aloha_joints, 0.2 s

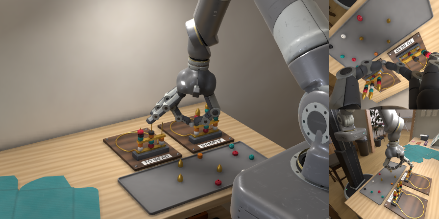R joints 11 45 -14 94 6 48 -90, 623 -198 134, 4 3 -100, 73 68 5, 8, tips 0 -18 158, 30 120 162, 0 13 161, -30 116 164. Torso joints 845. Camera -307 724 782, 68 -60 -42, -65 -76 3
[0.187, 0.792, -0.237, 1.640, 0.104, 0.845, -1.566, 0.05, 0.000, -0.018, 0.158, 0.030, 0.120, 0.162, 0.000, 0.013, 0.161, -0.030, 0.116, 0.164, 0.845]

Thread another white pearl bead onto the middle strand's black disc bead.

[0.069, 0.829, -0.304, 1.526, 0.115, 0.939, -1.314, 0.00, 0.000, -0.016, 0.157, 0.030, 0.120, 0.162, 0.000, 0.011, 0.159, -0.030, 0.116, 0.164, 0.845]
